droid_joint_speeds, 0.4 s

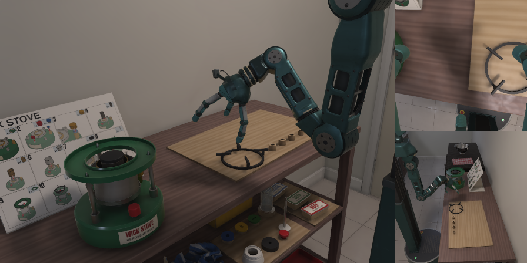R joints 0 -2 141 45 -91 132, 412 107 187, 38 20 -90, -38 -86 -35, 148, tips 0 -82 152, 71 41 152, -71 41 152. Torso joints 764. Base. Camera -282 750 557, 72 -57 -39, -64 -77 -6

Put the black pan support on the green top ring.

[0.26, 0.31, -0.69, -0.15, -0.34, -0.06, 0.00, 0.000, 0.000, 0.000, 0.000, 0.000, 0.000, 0.000, 0.000, 0.000, 0.000, 0.000, 0.000, 0.000]
